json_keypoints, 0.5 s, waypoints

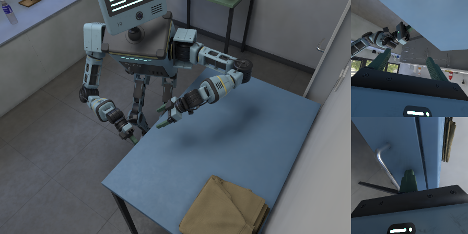R 538 82 740, 51 75 -43, 22 37 90, 0. L 486 198 937, 19 -77 -61, 97 23 1, 90. Base. Camera 1280 474 1962, -62 -15 -77, -21 98 -3
{"right": {"points": [477.3, -7.4, 791.7, 536.1, 78.4, 731.0, 540.4, 85.9, 749.0]}, "left": {"points": [463.1, 290.3, 1010.2, 539.3, 210.8, 937.2, 431.8, 185.5, 936.1]}, "base": [0.0, 0.0, 0.000]}

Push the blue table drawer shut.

{"right": {"points": [481.5, 4.0, 792.6, 540.2, 90.1, 732.3, 544.5, 97.7, 750.7]}, "left": {"points": [463.6, 290.8, 1009.6, 539.8, 211.3, 936.7, 432.3, 185.9, 935.6]}, "base": [0.0, 0.1, 0.000]}
